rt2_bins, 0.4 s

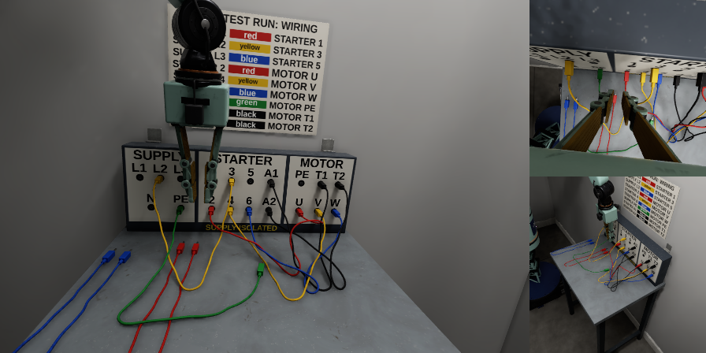R 680 -312 143, 14 6 -99, 36 -93 0, 22. Base. Camera 155 -617 337, 93 27 -24, 29 -95 7

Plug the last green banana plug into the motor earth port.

0 106 56 120 127 129 106 223 128 128 128
